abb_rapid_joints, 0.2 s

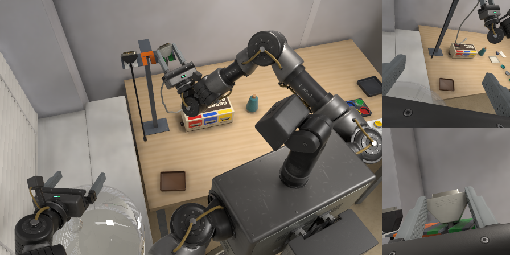R joints 115 -12 -138 93 -6 -103 -33, 657 63 1310, 83 11 54, 13 -99 0, 53. L joints 95 122 -54 131 -49 41 -72, 308 460 1323, 72 -55 -42, -55 -83 14, 110. Torso joints 809. Base. Camera -200 396 2120, 53 -26 -81, -45 -89 0
T_ROB_R: MoveAbsJ [114.7,-12.2,-138.2,93.4,-6.2,-103.5,-32.9], vmax, fine, tool0;
T_ROB_R: g_MoveTo 53.0;
T_ROB_L: MoveAbsJ [95.5,121.6,-53.9,131.2,-48.7,40.8,-71.8], vmax, fine, tool0;
T_ROB_L: g_MoveTo 110.0;
Set_torso [808.9];
Set_base [0.0,0.0,0.0];

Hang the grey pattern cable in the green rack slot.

T_ROB_R: MoveAbsJ [114.4,-12.3,-138.5,93.1,-6.4,-103.5,-32.5], vmax, fine, tool0;
T_ROB_R: g_MoveTo 43.0;
Set_base [-0.1,0.0,0.0];
